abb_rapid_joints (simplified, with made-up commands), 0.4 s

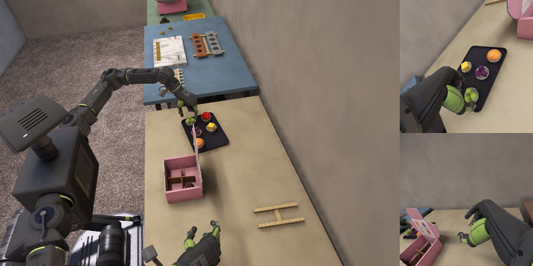R joints 86 84 -68 92 142 -49 9, 492 -343 218, 13 86 -49, 97 0 26, 24, tips 15 20 124, 15 74 125, 6 44 74, -10 40 66, -21 39 59. L joints 103 65 -91 95 95 -67 7, 520 310 66, -8 -2 -100, -91 41 6, 32, tips 15 -14 125, 15 -79 126, 6 -43 74, -9 -40 66, -21 -39 60. Torso joints 222. Base. Camera 481 -704 923, 6 72 -69, 98 -16 -8
T_ROB_R: MoveAbsJ [85.9,84.5,-68.0,91.8,142.4,-48.7,8.5], v10, fine, tool0;
T_ROB_R: g_MoveTo 24.0;
T_ROB_R: Set_thumb [14.9,19.7,124.2];
T_ROB_R: Set_index [15.5,73.8,124.8];
T_ROB_R: Set_middle [6.3,43.5,74.1];
T_ROB_R: Set_ring [-10.0,40.4,66.0];
T_ROB_R: Set_little [-21.0,39.4,59.2];
T_ROB_L: MoveAbsJ [102.7,65.4,-90.7,95.1,95.4,-66.7,6.9], v10, fine, tool0;
T_ROB_L: g_MoveTo 31.7;
T_ROB_L: Set_thumb [14.9,-14.5,124.7];
T_ROB_L: Set_index [15.2,-78.9,125.8];
T_ROB_L: Set_middle [6.1,-43.5,74.2];
T_ROB_L: Set_ring [-9.5,-40.1,65.9];
T_ROB_L: Set_little [-21.1,-39.1,59.5];
Set_torso [221.6];
Set_base [0.0,0.0,0.0];

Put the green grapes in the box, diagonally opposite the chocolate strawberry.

T_ROB_R: MoveAbsJ [86.0,84.5,-67.9,91.8,142.4,-48.8,8.6], v10, fine, tool0;
T_ROB_R: g_MoveTo 24.4;
T_ROB_R: Set_thumb [14.3,19.7,124.3];
T_ROB_R: Set_index [15.4,73.9,124.8];
T_ROB_R: Set_middle [6.3,43.5,74.2];
T_ROB_R: Set_ring [-10.1,40.6,66.0];
T_ROB_R: Set_little [-20.7,39.4,59.7];
T_ROB_L: MoveAbsJ [103.6,65.0,-92.6,91.9,98.0,-66.7,1.1], v40, fine, tool0;
T_ROB_L: Set_thumb [14.7,-14.4,124.7];
T_ROB_L: Set_index [15.2,-78.4,125.9];
T_ROB_L: Set_middle [6.1,-43.5,73.9];
T_ROB_L: Set_ring [-9.6,-40.4,65.2];
T_ROB_L: Set_little [-20.9,-39.0,59.5];
Set_base [0.0,-0.1,0.0];
